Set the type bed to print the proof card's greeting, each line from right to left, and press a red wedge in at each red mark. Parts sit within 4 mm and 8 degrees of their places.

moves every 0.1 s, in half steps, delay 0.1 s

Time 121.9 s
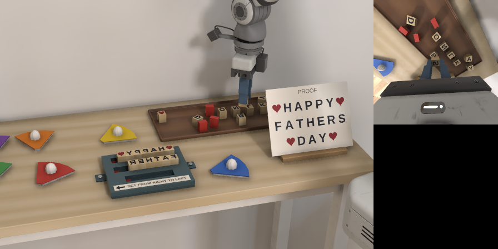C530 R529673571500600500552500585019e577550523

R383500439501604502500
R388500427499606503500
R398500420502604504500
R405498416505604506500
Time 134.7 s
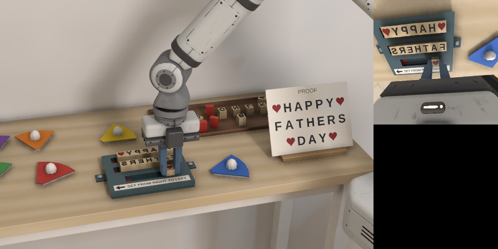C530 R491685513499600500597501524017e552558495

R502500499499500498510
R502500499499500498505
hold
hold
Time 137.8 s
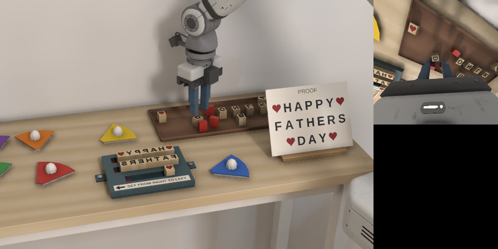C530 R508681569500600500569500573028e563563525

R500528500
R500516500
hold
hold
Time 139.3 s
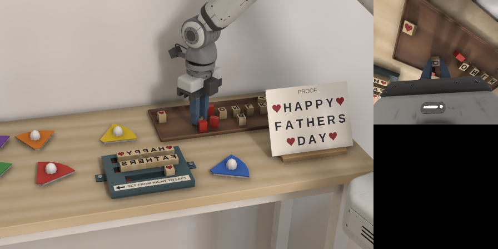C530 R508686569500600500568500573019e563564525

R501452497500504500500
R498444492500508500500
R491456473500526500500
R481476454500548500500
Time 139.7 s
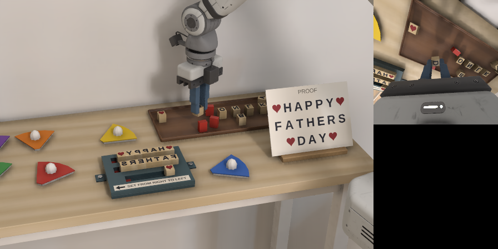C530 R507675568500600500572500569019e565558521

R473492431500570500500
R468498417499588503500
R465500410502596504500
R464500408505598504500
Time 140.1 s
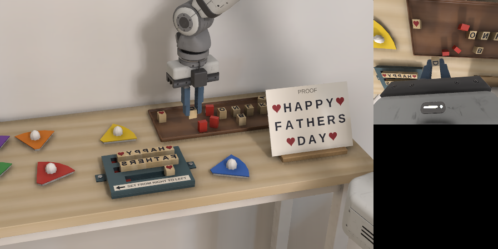C530 R500673550500600501599500511019e562555512

R463500407505600506500
R463500407506600508500
R464500408505600509500
R465498410505600509500
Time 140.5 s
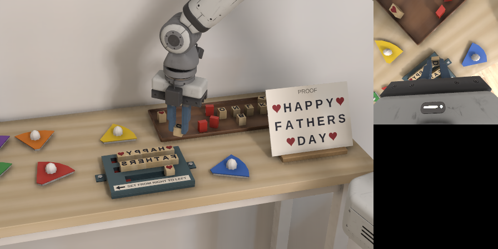C530 R492674530498600507580506440019e558553500

R467500414506594511500
R469502423504584512500
R478510444502562508500
R487514466500538504500
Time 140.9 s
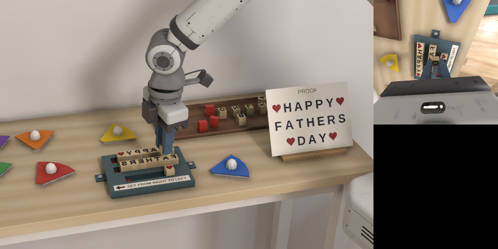C530 R486674515497599512535512407019e555554491

R494512485499518503500
hold
hold
hold
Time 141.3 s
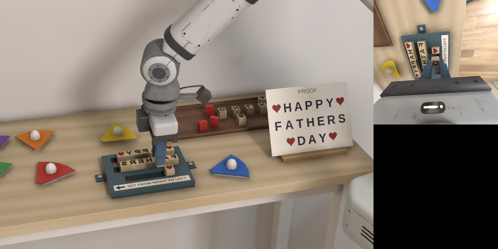C530 R485676512497599512524512404019e554555490

R499514503
R499528503
R499530503
R500522500
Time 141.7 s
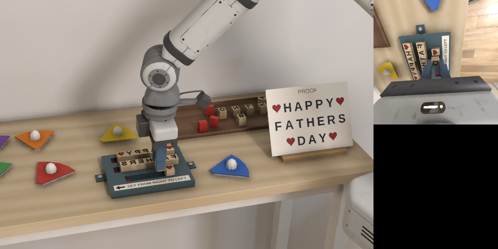C530 R485681512497599512524512404019e552557491

R500514500
R499506498
R500502496
R503502494497500499500
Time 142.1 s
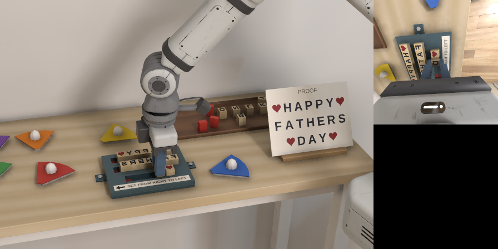C530 R485683512497599512524512404019e551558491

R504504498490500498500
R506508499485500497500
R505512502485500497500
R504512503487500496500
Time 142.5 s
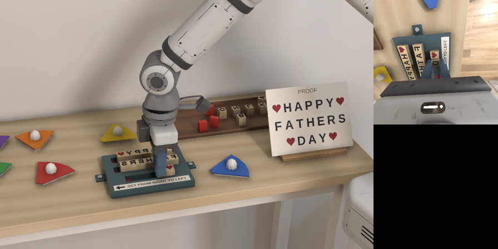C530 R485684512499600502524502403019e550559494

hold
hold
hold
R503502501500500500510
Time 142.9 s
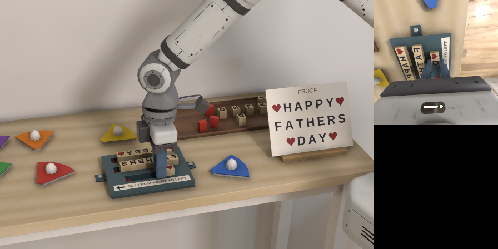C530 R485685512500600500524500403019e550561495

R503502501500500500509
R500500500
hold
hold
hold
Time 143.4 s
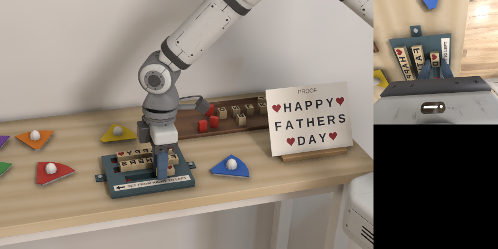C530 R485685512500600500524500403028e550561495

R500484500
R501466502
R507440510500498500500
R518426522499492498500
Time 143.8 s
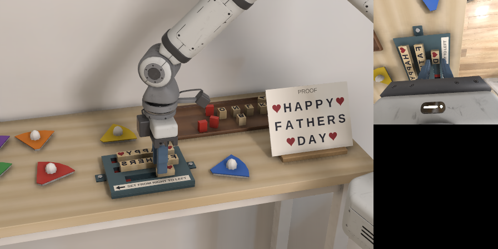C530 R486678513500600500525500403028e553557495

R537432546500482500500
R557454572500474500500
R571476594500466500500
R578494604501462497500
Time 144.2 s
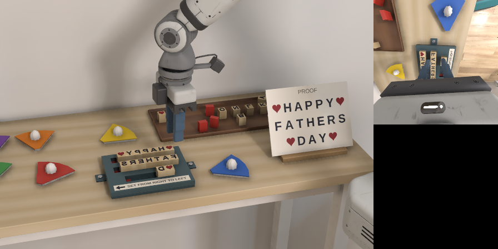C530 R499667530499600500546500411028e564548500

R582500606501460497500
R582500606502460499500
R582498606500460500500
R582500606500460500500
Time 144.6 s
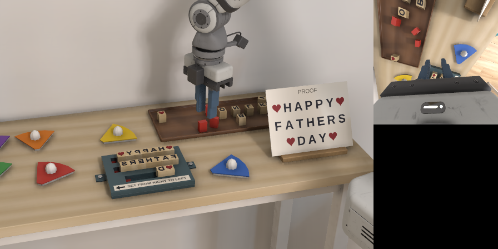C530 R515667550500600500567500426028e573546511

R580502607502460499500
R582500606502460499500
R582502606501460497500
R582508606501460497500
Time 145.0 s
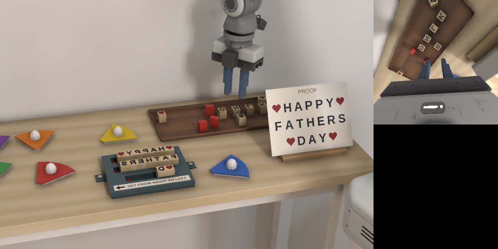C530 R533667574500600500586500449028e581547523

R577526600502462499500
R569540590502466499500
R550540566502474499500
R530530541500484500500
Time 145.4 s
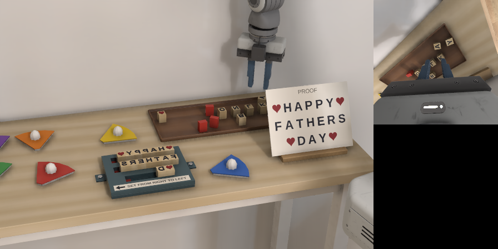C530 R548674593500600500596500472028e586553535

R514514518500492500500
R505504504
R500500500502500499500
hold
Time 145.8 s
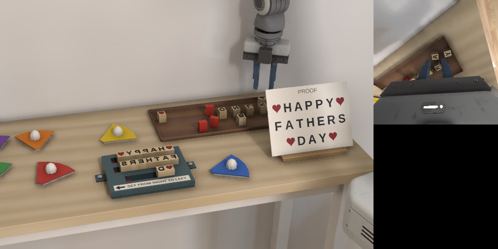C530 R550676595500600500597500476028e587555537

hold
R499506498
R497516499
R497528499
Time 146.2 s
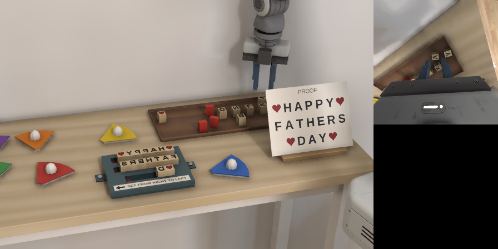C530 R549679595500600500597500475028e586555537

R498534501
R500532500
R500528500
R500516500
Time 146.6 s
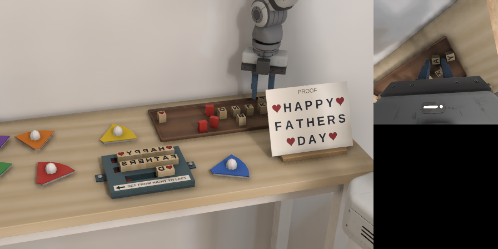C530 R549685595500600500597500475028e584559540

hold
hold
hold
R500500500500500500472
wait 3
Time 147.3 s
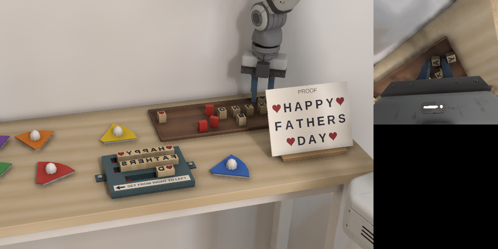C530 R549686595500600500597500475020e584560540

hold
hold
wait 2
R500484500
R500468500
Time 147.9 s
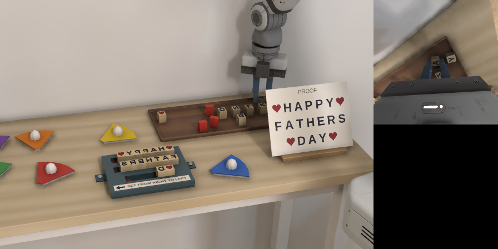C530 R549685595500600500597500475019e585559540

R500450496
R495444491500502500500
R479458473500510500500
R462478452500518500500
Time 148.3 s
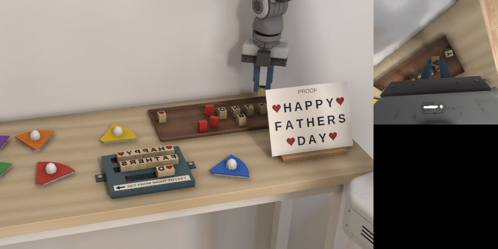C530 R548675594500600500597500474019e586553535

R441492429500526500500
R428498409498532501500
R421500399498536501500
R418498398500536500500
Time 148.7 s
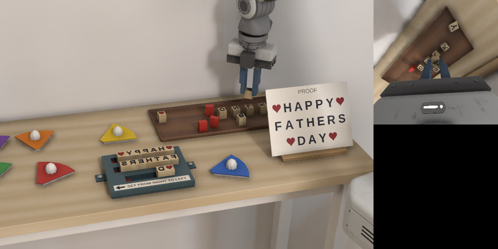C530 R532673574500600500587500451019e579550525

R418500398500536500500
R420500397499538503500
R418500398502538504500
R418498398505538504500
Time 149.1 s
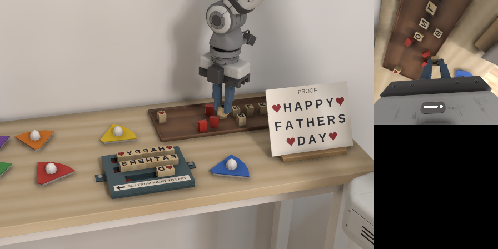C530 R515673552500600501570501429019e570549514

R416500399506538503500
R419500400506538503500
R419500400507538505500
R420498402507536505500
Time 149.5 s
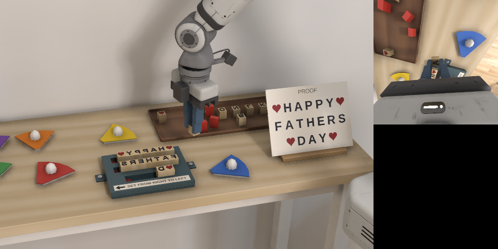C530 R499673533499600506551506414019e561551501

R423500407505534506500
R430504417505532506500
R451510440503524505500
R472514463500514504500
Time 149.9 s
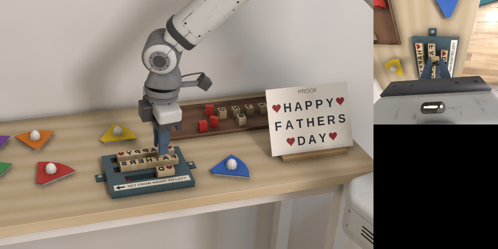C530 R482675513498599512526512404019e553556491

R487510484499506503500
hold
R500500500
R501500502
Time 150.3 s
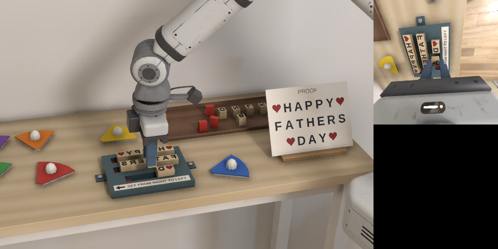C530 R480676511497599512524512404019e552557490

hold
hold
R500514500
R498528501
R498530501
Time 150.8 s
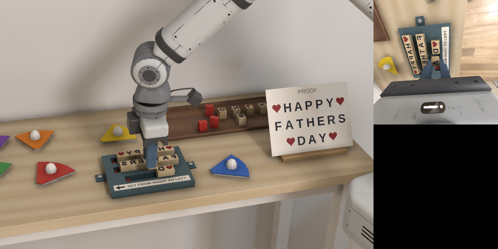C530 R480679511497599512524512404019e550559490

R498522501
R502514499
hold
R501502497
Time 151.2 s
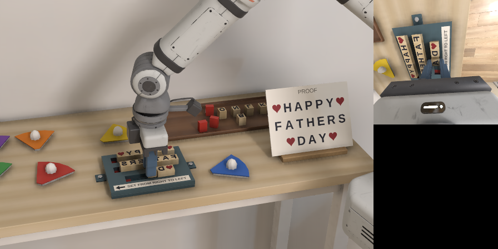C530 R480683511497599512524512404019e549560490

R502502495497500499500
R504506498492500497500
R505510502485500497500
R504512503484500495500
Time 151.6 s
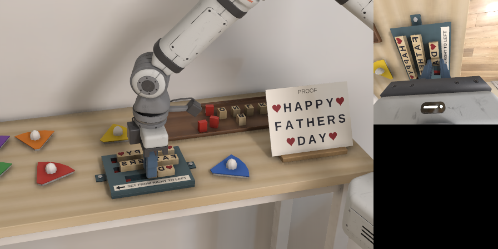C530 R481684511498600506524506403019e548562492

R501510502487500497500
hold
R501502502
hold
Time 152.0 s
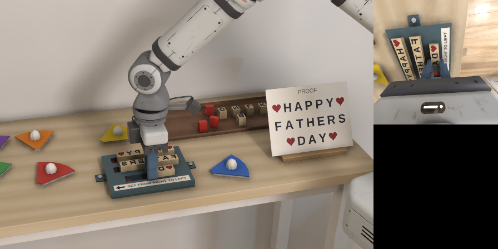C530 R481685511499600500524500403019e548563494

hold
R500500500
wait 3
R500500500500500500510
R500500500500500500509
hold
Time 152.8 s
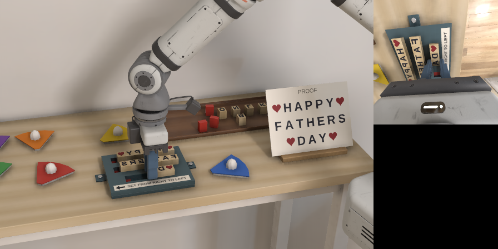C530 R481685511500600500524500403024e548563494

hold
hold
hold
R500486500
R501470502
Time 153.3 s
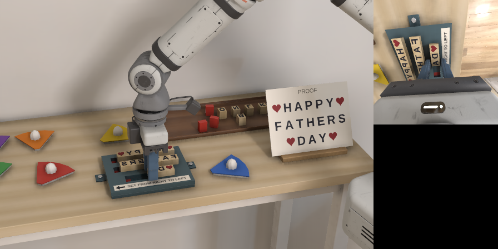C530 R481683511500600500524500403028e548562494

R508444507500498500500
R518428518499492498500
R536432540499482498500
R557450563500472500500
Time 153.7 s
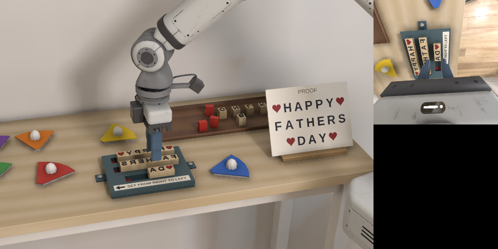C530 R485670516500600500531500405028e555554495

R575474580500464500500
R585490591502460499500
R587500595502458499500
R590500595501458497500
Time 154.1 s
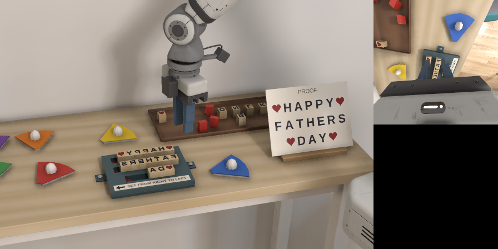C530 R505667537500600500560500420028e566547503

R590500595501458497500
R590500595500456500500
R588500596500456500500
R588498596502458499500
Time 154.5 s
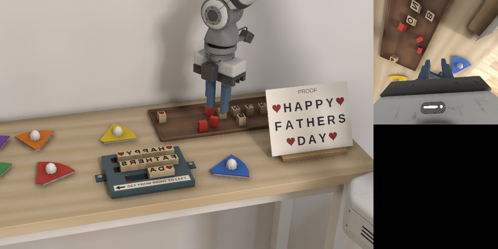C530 R524667558499600500582500443028e576545513

R590498595501458497500
R590500595501456497500
R590504595502456499500
R587510595502458499500
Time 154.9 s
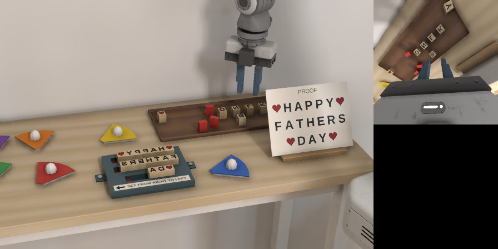C530 R542667576500600500595500468028e586545523

R582526588501460497500
R573542579501464497500
R554540557500474500500
R534528534500482500500
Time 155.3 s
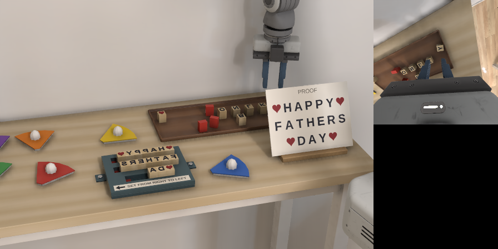C530 R557674593500600499600500493028e591550535

R515514515
hold
hold
hold
R500500500
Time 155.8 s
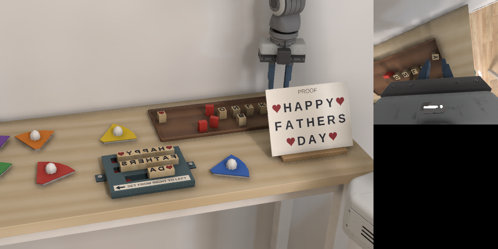C530 R559676594500600500600500497028e592552537

hold
R500506500
R500514500
R500526500
R500534500
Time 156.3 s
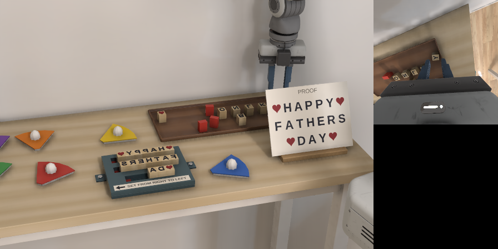C530 R559680595500600500600500497028e591554538

R500534500
R500528500
R500516500
hold
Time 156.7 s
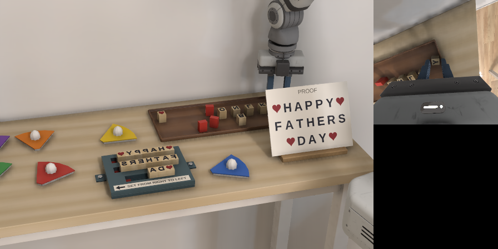C530 R559685595500600500600500497028e589557541

hold
hold
R502500499500500500472
hold
R500498500
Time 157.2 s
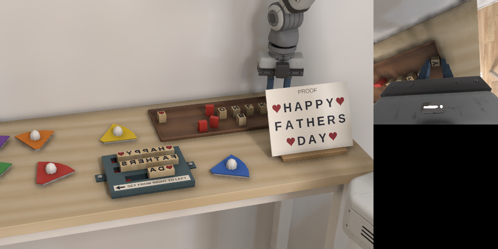C530 R559686595500600500600500497024e589557541

hold
hold
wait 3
R500484500
R499464498
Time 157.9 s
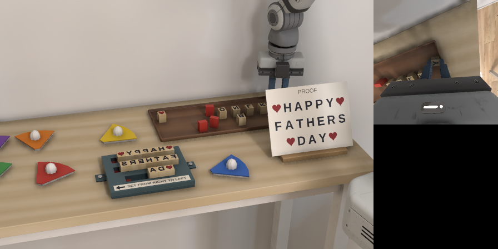C530 R559684595500600500600500497019e590556540

R497438495500502500500
R489420488500506500500
R469430466500514500500
R446452444500524500500
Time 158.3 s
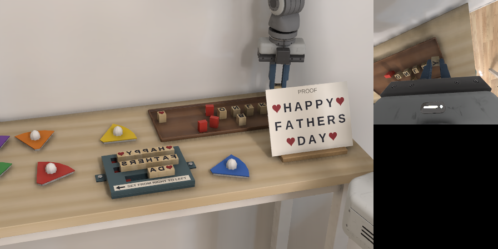C530 R557671593500600500600500494019e592548532

R424476422500534500500
R411492406500540500500
R406500400500542500500
R403500399499542503500
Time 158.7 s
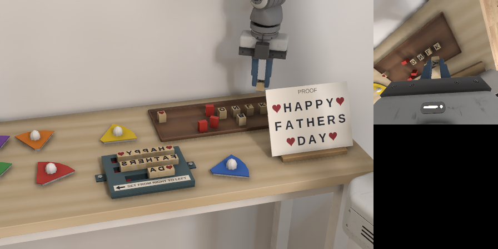C530 R538667572501600500593499464019e583545521

R404500401499544503500
R404500401499544503500
R404500401502544504500
R404500401506544503500
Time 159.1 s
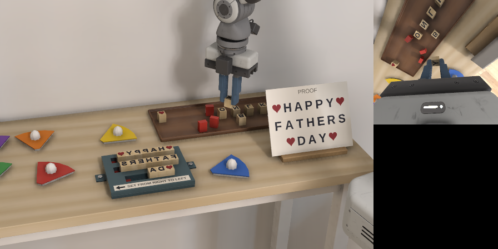C530 R519667554500600501580500439019e573545511

R404500401506544503500
R404500401507544505500
R403502404505544506500
R405506403506542508500
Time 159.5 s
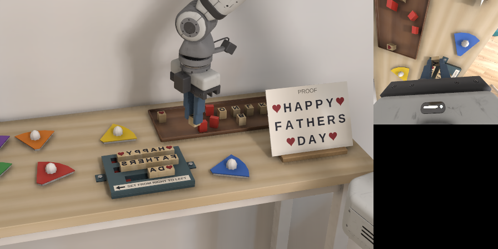C530 R495667530499600507552507415019e563549499

R409524407506540508500
R417538417505538506500
R439540439503528505500
R462532461500518504500
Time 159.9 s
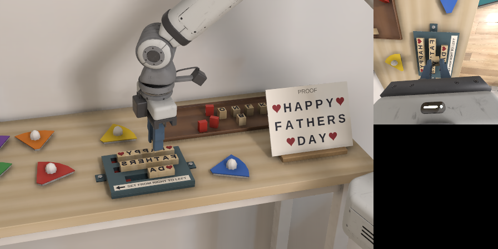C530 R479673513498599512529512405019e551558490

R485516483
R495504496
hold
hold
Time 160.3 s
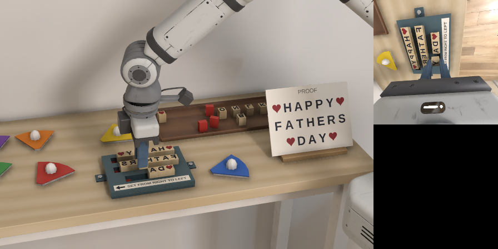C530 R476676510497599512524512404019e549560489

R500516500
R500530500501502497500
R498530501
R498522501
